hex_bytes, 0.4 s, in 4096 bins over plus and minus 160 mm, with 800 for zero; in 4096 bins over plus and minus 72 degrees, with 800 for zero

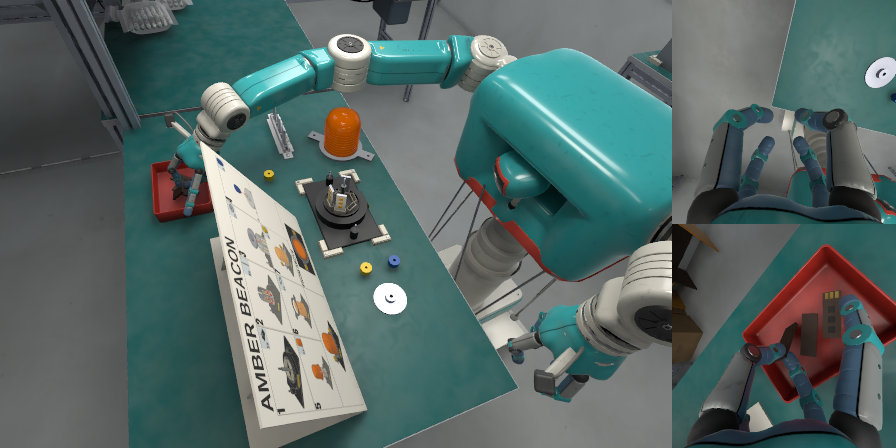R -294 589 522, -54 82 -18, 78 57 26, 0, tips 0 -7 122, 76 0 121, 0 6 123, -85 0 118. L 309 466 126, 1 100 0, -98 1 18, 36, tips 0 25 123, 25 0 123, 0 -25 123, -25 0 123. Camera 1398, 6 81 59, 100 -7 0

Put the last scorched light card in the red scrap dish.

800800800800800800F938007598558008008008008D6875800800800800800800800800800B70800800800800800800800800800800800800
